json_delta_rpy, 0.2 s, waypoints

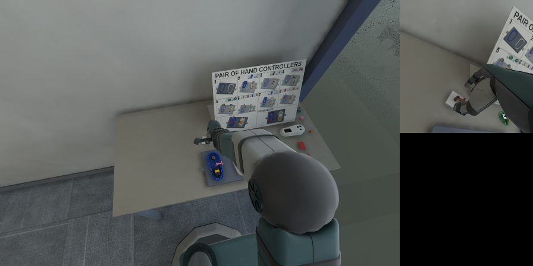R 76 611 55, -20 12 -97, 35 94 4, 30, tips 15 16 125, 15 78 125, 7 44 74. Base. Head 77 60. Camera -46 238 764, 11 48 -87, 98 -22 0

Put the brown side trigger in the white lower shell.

{"arm": {"position": {"x": 5.2, "y": 0.1, "z": -5.3}, "rotation": {"roll": -0.1, "pitch": -0.5, "yaw": 0.0}, "grip": 0.32, "thumb": {"thumb_x": 0.1, "thumb_y": -0.3, "thumb_z": 0.0}, "index": {"index_x": 0.0, "index_y": 0.1, "index_z": 0.0}, "middle": {"middle_x": 0.0, "middle_y": -0.1, "middle_z": 0.0}}}
